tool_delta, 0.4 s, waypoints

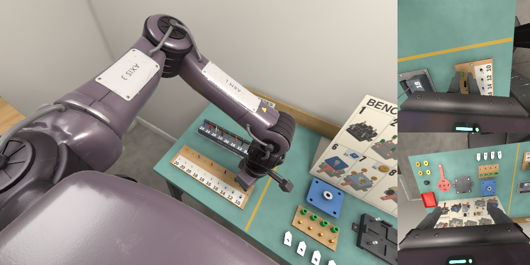R 532 319 75, 0 100 0, -82 0 57, 110. L 158 611 227, 0 100 0, -76 0 -65, 17. Base. Head 35 54. Camera 641, 0 81 58, 100 0 0

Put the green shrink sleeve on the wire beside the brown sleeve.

R499500500500500500500 L499499501500500500500 B500500500 E499500
